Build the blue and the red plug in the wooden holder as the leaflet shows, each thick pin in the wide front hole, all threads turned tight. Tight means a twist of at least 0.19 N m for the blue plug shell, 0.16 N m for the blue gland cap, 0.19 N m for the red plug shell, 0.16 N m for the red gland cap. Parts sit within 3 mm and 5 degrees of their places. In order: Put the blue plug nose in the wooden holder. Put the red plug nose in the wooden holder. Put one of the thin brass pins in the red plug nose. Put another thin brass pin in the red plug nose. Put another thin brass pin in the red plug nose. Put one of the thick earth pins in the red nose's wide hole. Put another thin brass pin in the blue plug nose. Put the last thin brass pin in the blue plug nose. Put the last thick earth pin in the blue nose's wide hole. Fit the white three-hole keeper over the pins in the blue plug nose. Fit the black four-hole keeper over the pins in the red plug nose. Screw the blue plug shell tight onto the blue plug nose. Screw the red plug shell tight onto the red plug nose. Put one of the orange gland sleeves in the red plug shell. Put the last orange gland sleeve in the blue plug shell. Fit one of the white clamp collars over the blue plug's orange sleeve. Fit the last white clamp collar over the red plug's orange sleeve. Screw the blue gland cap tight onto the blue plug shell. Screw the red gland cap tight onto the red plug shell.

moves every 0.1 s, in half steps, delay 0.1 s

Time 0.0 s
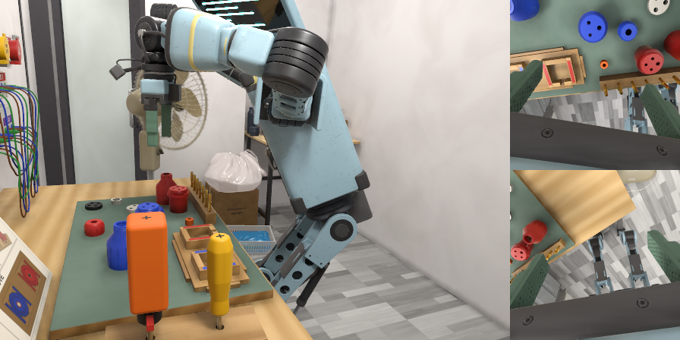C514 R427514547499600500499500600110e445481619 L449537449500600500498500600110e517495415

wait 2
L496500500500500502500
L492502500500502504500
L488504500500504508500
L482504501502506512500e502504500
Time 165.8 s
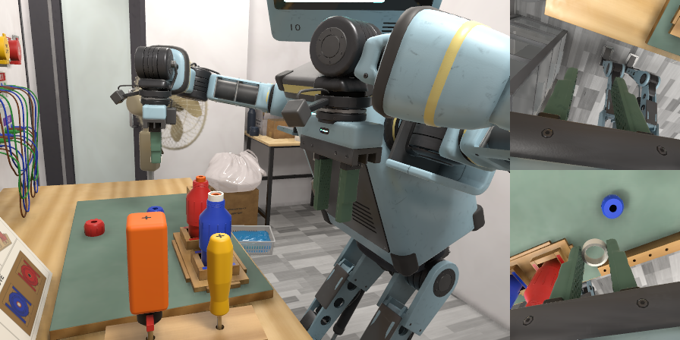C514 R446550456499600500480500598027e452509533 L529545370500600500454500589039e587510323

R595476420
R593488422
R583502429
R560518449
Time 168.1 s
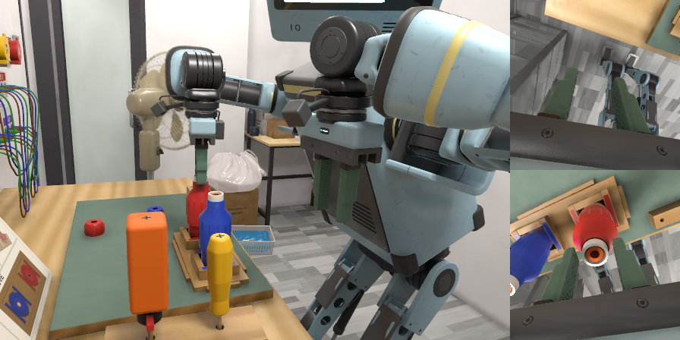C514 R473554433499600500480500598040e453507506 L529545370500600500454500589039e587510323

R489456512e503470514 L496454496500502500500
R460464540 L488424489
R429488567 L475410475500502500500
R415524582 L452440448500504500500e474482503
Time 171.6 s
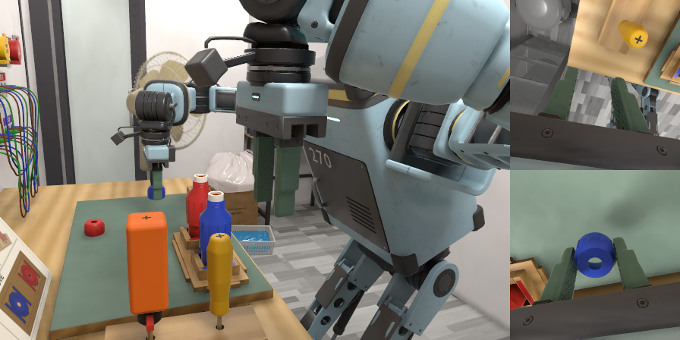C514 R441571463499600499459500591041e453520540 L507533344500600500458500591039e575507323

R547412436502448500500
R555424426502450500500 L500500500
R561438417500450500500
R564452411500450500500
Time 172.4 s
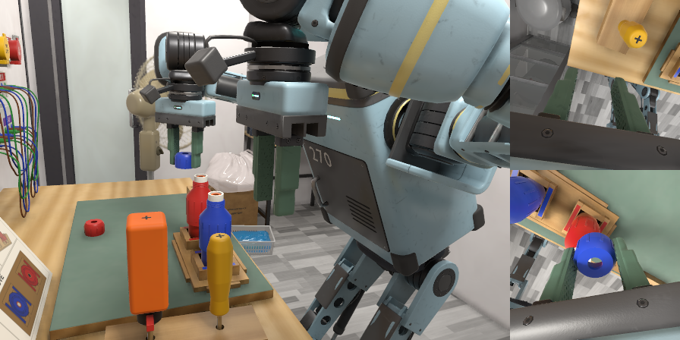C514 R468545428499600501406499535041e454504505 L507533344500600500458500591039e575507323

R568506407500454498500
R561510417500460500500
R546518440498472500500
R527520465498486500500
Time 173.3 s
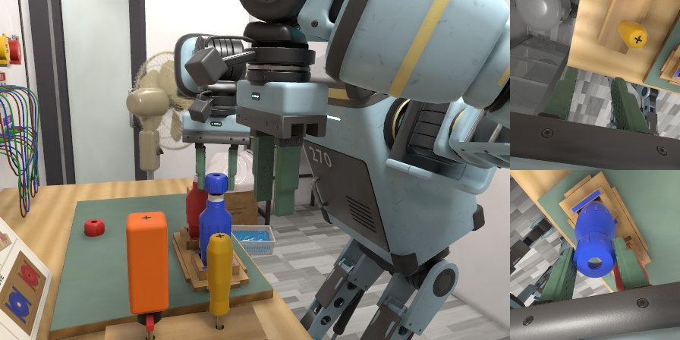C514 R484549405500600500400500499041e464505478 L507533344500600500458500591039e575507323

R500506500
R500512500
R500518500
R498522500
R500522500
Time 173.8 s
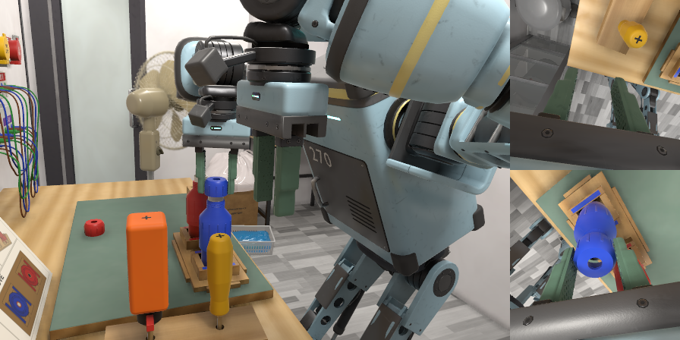C514 R484552405499600500400499499041e464507479 L507533344500600500458500591039e575507323

R500520500
R500512500
hold
hold
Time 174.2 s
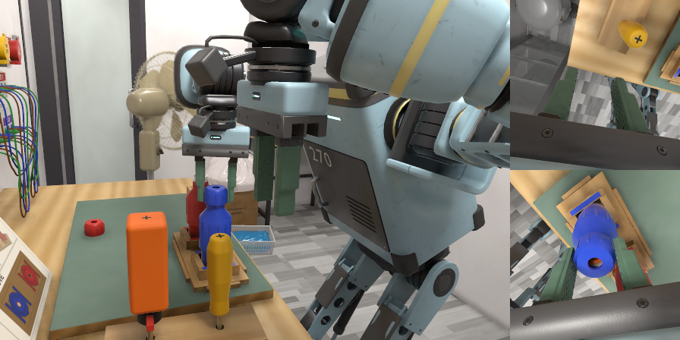C514 R484555405500600500400500499041e464509479 L507533344500600500458500591039e575507323

R500508500500546500500
R500508500500592500500
R500506500500606500500
R500506500500608500500
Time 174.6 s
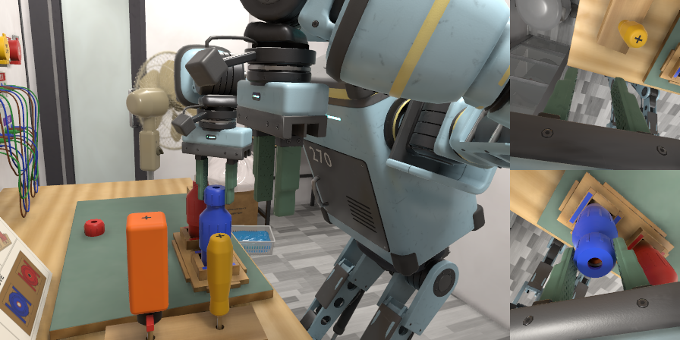C514 R484555405499600500409500541041e464508479 L507533345500600500458500591039e575507323

R500506500500608500500
R500506500500610500500e500486504
R500506500500610500500
R500506500500610500500
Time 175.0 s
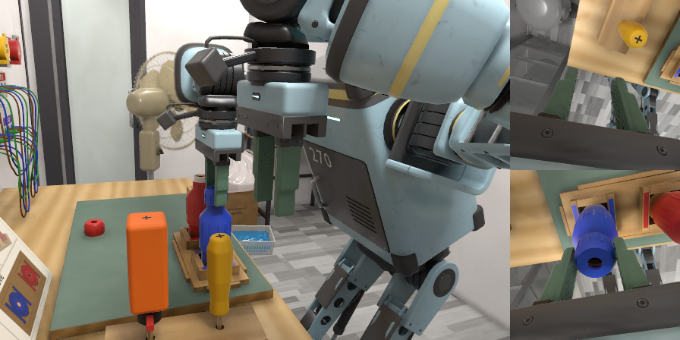C514 R484555405499600500467500594041e464506479 L507534345500600500458500591039e575507323

R500506500500610500500
R500506500500610500500
R500506500500608500500
R500506500500608500500
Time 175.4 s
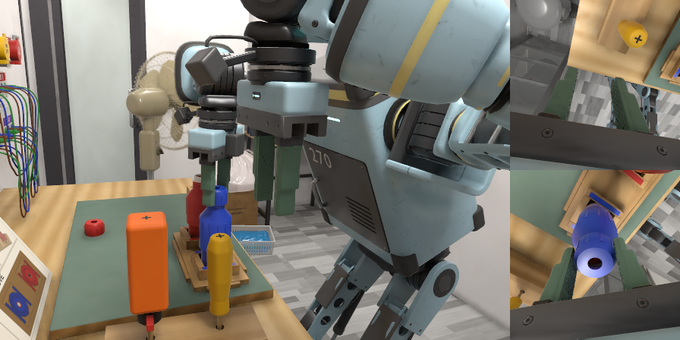C514 R484555405499600500547501588041e464504479 L507533345500600500458500591039e575507323

R500506500500610500500
R500506500500610500500e504484500
R500506500500610500500
R500506500500608500500
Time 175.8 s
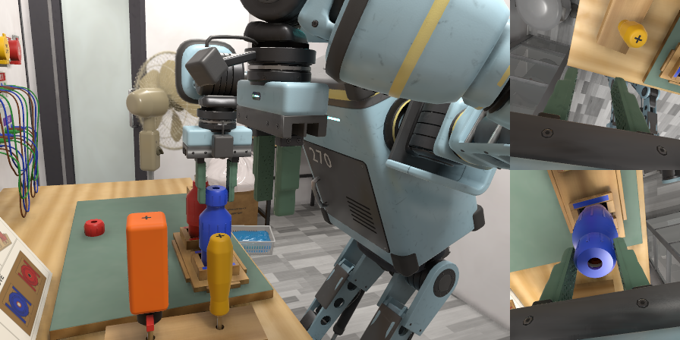C514 R484555405499600500599501515041e465500479 L507533345500600500458500591039e575507323

R500504500500610500500
R500504500500610500500
R500504500500610500500
R500504500500608500500e506478504
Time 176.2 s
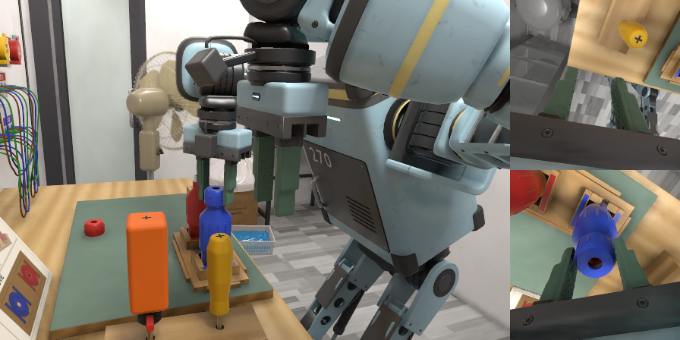C514 R484555405499600500584501446041e466498479 L507533344500600500458500591039e575507323

R500504500500608500500
R500504500500610500500
R500504500500608500500
R500504500500608500500
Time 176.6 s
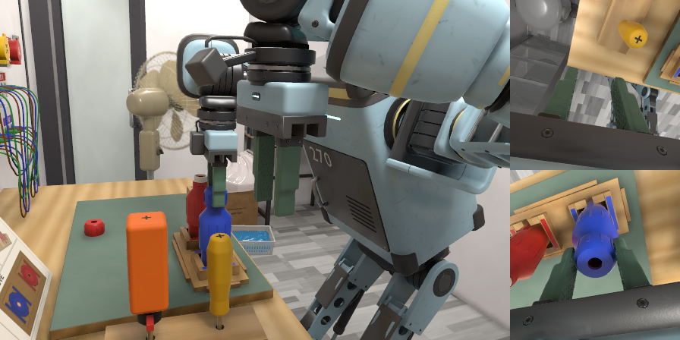C514 R484555405499600500519500402041e467493479 L507533344500600500458500591039e575507323

R500504500500610500500
R500504500500610500500e514472499
R500504500500608500500
R500504500500600500500
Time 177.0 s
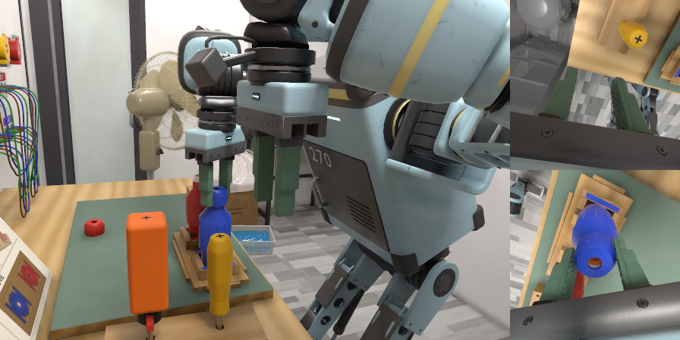C514 R484555405500600500440500420041e470488479 L507533344500600500458500591039e575507323

R498504502500564500500
hold
hold
R500504500
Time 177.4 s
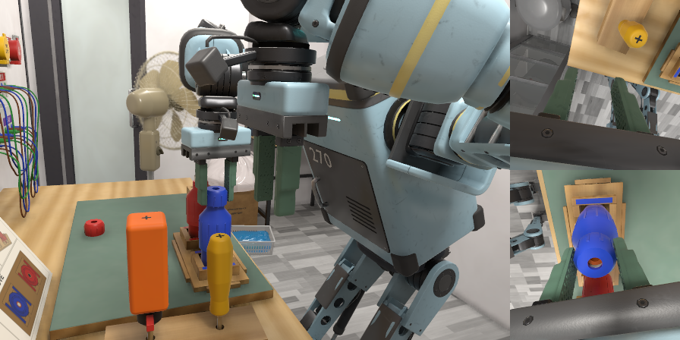C514 R484555405500600500415500448041e471485479 L507533344500600500458500591039e575507323

R500504500500500502510
R500502500500500500509
R500500500500494500500
R500498500500456500500
R500498500500414500500
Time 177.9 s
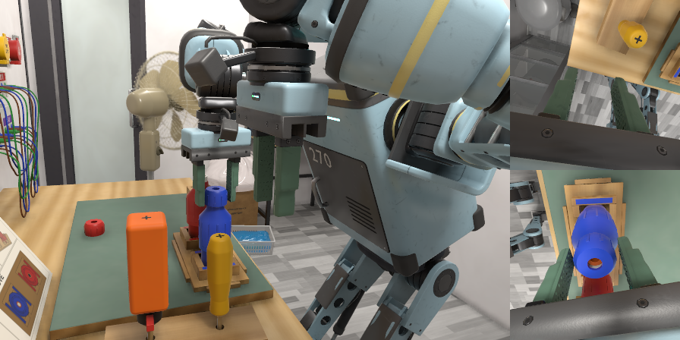C514 R484555405499600500418499442050e471486479 L507533344500600500458500591039e575507323

R500500500500396500500
R500500500500392500500
R500500500500392500500
R500500500500394500500
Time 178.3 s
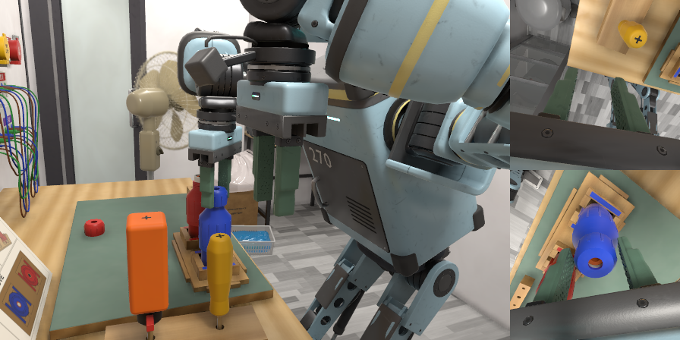C514 R484555405500600500483500401050e468491479 L507533344500600500458500591039e575507323

R500500500500392500500
R500500500500392500500
R500500500500392500500
R500500500500392500500
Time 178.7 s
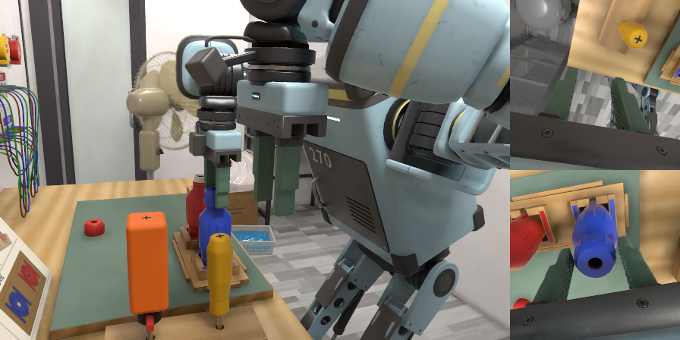C514 R484555405500600500552500415050e467495479 L507533344500600500458500591039e575507323

R500500500500394500500e496512500
R500500500500392500500
R500500500500392500500
R500502500500392500500
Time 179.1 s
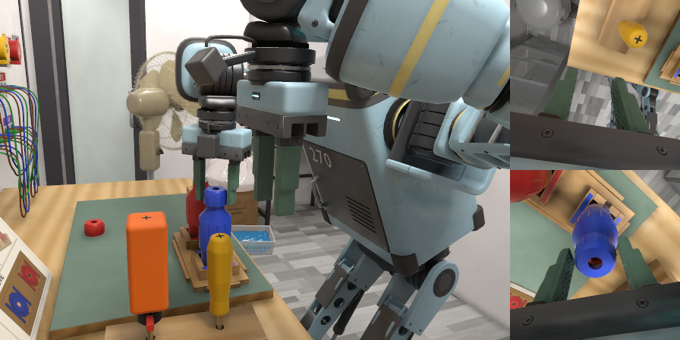C514 R484555405499600500599501490050e465500479 L507533344500600500458500591039e575507323

R500500500500392500500
R500500500500394500500
R500500500500394500500
R500500500500392500500
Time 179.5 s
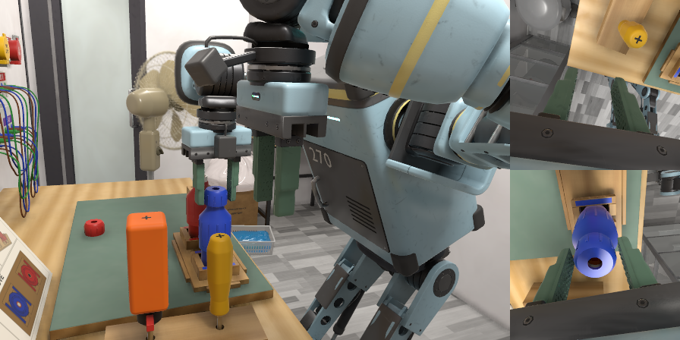C514 R484555405499600500582501557050e465502479 L507533344500600500458500591039e575507323

R502500500500392500500
R500502500500392500500
R500500500500392500500e500504498
R500500500500402500500
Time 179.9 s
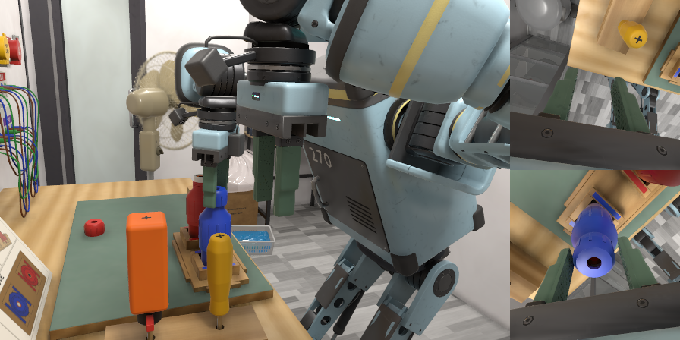C514 R484555405499600500513500599050e464506479 L507533344500600500458500591039e575507323

R500500500500438500500
R500502500500478500500
hold
R500500500502500500488
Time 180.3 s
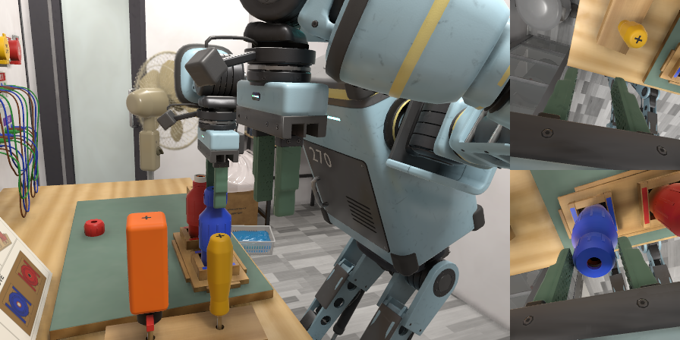C514 R484555405499600500466500594050e464506479 L507533344500600500458500591039e575507323

hold
R500500500500500500500
R500500500500500500496
hold
hold
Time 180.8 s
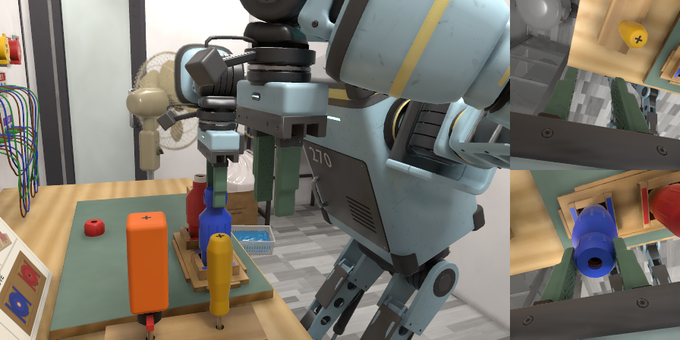C514 R484555405499600500466499594040e464506479 L507533344500600500458500591039e575507323

R500500500500504500500
R500504500500516500500
R500506500500536500500
R500506498500566500500
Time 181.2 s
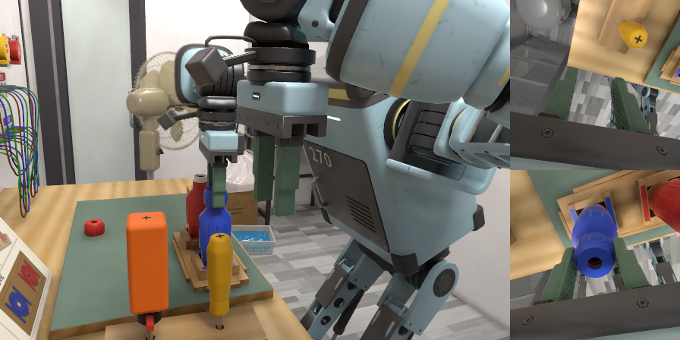C514 R484555405499600500474499597040e464506479 L507533344500600500458500591039e575507323

R500506498498590500500
R500506500498602500500
R500506500498606500500
R500506498500606500500
